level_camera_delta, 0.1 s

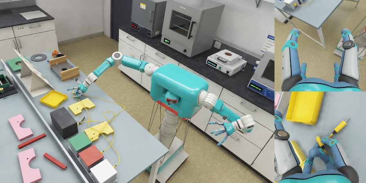R -431 1194 1416, -63 71 -32, 62 71 33, 67, tips 0 -98 105, 10 0 124, 0 -17 79, -11 0 125. L 593 1026 921, -78 62 3, -29 -40 87, 126, tips 0 73 123, 73 0 123, 0 -73 123, -73 0 123. Base. Camera 1214, 5 61 79, 100 -8 0

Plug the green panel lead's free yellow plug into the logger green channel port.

R500504501500502500500i496500498m500500500r504500499 B500500500
